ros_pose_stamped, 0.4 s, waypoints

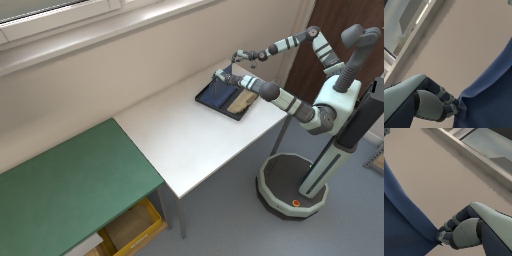R 707 -134 973, 62 11 -78, 77 13 63, 0, tips 12 31 105, 14 42 105, 2 39 105, -10 38 103. L 708 103 974, 61 -12 -78, -77 14 -62, 0, tips 11 -31 105, 18 -38 104, 5 -41 107, -11 -38 102. Base. Camera 149 1167 1875, 37 -54 -76, -82 -57 -1
right_pose: {position: {x: 0.7067, y: -0.1345, z: 0.9726}, orientation: {x: 0.607, y: 0.722, z: 0.255, w: 0.212}}
right_gripper: {position: 0.0000}
right_thumb: {thumb_x: 0.0120, thumb_y: 0.0315, thumb_z: 0.1050}
right_index: {index_x: 0.0144, index_y: 0.0422, index_z: 0.1052}
right_middle: {middle_x: 0.0024, middle_y: 0.0386, middle_z: 0.1047}
right_ring: {ring_x: -0.0104, ring_y: 0.0384, ring_z: 0.1026}
left_pose: {position: {x: 0.7081, y: 0.1030, z: 0.9735}, orientation: {x: -0.604, y: 0.726, z: -0.255, w: 0.209}}
left_gripper: {position: 0.0000}
left_thumb: {thumb_x: 0.0106, thumb_y: -0.0309, thumb_z: 0.1049}
left_index: {index_x: 0.0177, index_y: -0.0378, index_z: 0.1039}
left_middle: {middle_x: 0.0048, middle_y: -0.0415, middle_z: 0.1066}
left_ring: {ring_x: -0.0109, ring_y: -0.0384, ring_z: 0.1024}
base: {forward: 0.0000, left: 0.0000, turn_left: 0.000}

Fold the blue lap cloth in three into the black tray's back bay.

right_pose: {position: {x: 0.7668, y: -0.1343, z: 0.9230}, orientation: {x: 0.610, y: 0.724, z: 0.249, w: 0.205}}
right_thumb: {thumb_x: 0.0149, thumb_y: 0.0517, thumb_z: 0.0965}
right_index: {index_x: 0.0166, index_y: 0.0290, index_z: 0.0995}
right_middle: {middle_x: 0.0035, middle_y: 0.0353, middle_z: 0.1029}
left_pose: {position: {x: 0.7669, y: 0.1030, z: 0.9227}, orientation: {x: -0.606, y: 0.728, z: -0.248, w: 0.204}}
left_thumb: {thumb_x: 0.0148, thumb_y: -0.0511, thumb_z: 0.0970}
left_index: {index_x: 0.0159, index_y: -0.0293, index_z: 0.1002}
left_middle: {middle_x: 0.0043, middle_y: -0.0331, middle_z: 0.1022}
left_ring: {ring_x: -0.0109, ring_y: -0.0386, ring_z: 0.1025}
base: {forward: -0.0001, left: -0.0001, turn_left: 0.000}
